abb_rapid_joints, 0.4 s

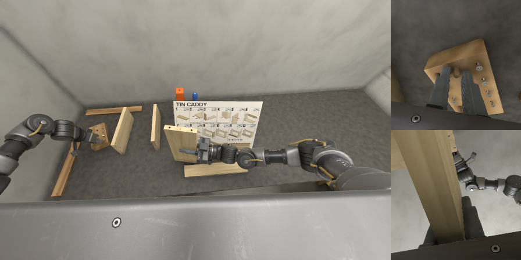R joints 40 30 -101 96 19 18 42, 395 48 168, 17 98 0, -99 17 0, 18. L joints 27 56 -34 75 -63 -25 73, 499 528 58, 26 -4 -97, 17 99 0, 17. Torso joints 864. Base. Camera 118 -2 765, 53 -2 -85, -3 -100 0
T_ROB_R: MoveAbsJ [40.3,30.1,-101.0,96.4,18.6,17.6,41.7], vmax, fine, tool0;
T_ROB_R: g_MoveTo 17.8;
T_ROB_L: MoveAbsJ [27.2,55.8,-34.4,74.5,-62.6,-24.8,72.5], vmax, fine, tool0;
T_ROB_L: g_MoveTo 16.7;
Set_torso [863.5];
Set_base [0.0,0.0,0.0];

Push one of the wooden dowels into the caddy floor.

T_ROB_R: MoveAbsJ [40.2,30.0,-100.9,96.1,18.6,17.7,42.1], vmax, fine, tool0;
T_ROB_R: g_MoveTo 0.2;
T_ROB_L: MoveAbsJ [27.4,55.7,-34.5,74.2,-62.7,-24.7,72.4], vmax, fine, tool0;
T_ROB_L: g_MoveTo 0.0;
Set_base [-0.1,0.0,0.0];
